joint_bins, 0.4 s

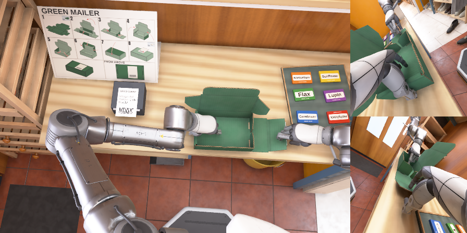R joints 67 67 -126 106 46 26 7, 486 -239 19, 7 32 -94, 18 93 33, 19, tips 16 26 122, 17 75 123, 7 47 80, -11 44 72. L joints 56 50 -94 115 42 -30 12, 493 65 17, 7 2 -100, -15 99 1, 55, tips 11 -4 134, 16 -104 135, 7 -47 75, -11 -44 67. Torso joints 818. Base. Camera 128 144 1246, 33 3 -94, 7 -100 -1

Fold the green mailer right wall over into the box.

134 120 133 136 112 117 140 45 128 128 128 128 128 128 128 128 128 128 128 128 128 128 128 129 128 127 128 131 127 132 128 128 124 128 128 127 126 128 128 126 127 128 128 128
